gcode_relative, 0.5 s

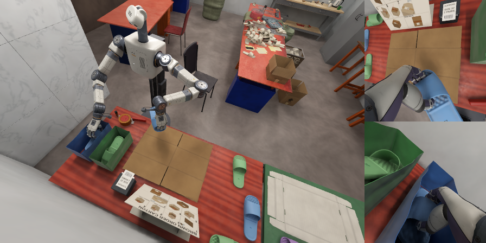R 691 -32 87, 13 2 -99, 98 14 13, 51, tips 15 13 125, 21 80 125, 4 79 124, -12 83 122, -27 80 109. L 434 378 273, -36 -41 -84, -55 -63 54, 50, tips 16 -16 124, 21 -83 126, 4 -79 125, -13 -84 121, -28 -79 109. Base. Camera 918 742 1141, -55 -20 -81, -47 87 11

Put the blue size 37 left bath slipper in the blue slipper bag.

T1 G91 G1 X0.1 Y0.5 Z-15.9 A0.0 B0.0 C0.0 S53.5
T1 M100 (thumb) 0.4 -10.7 0.3
T1 M100 (index) 0.3 7.2 0.5
T1 M100 (middle) 0.0 2.4 0.0
T1 M100 (ring) -0.2 4.8 0.1
T1 M100 (little) -0.1 2.6 0.0
T2 G91 G1 X0.0 Y0.0 Z0.0 A0.0 B0.0 C0.0 S35.6
T2 M100 (thumb) -0.1 -1.0 -0.2
T2 M100 (index) 0.2 -0.1 -0.2
T2 M100 (middle) 0.0 1.1 0.0
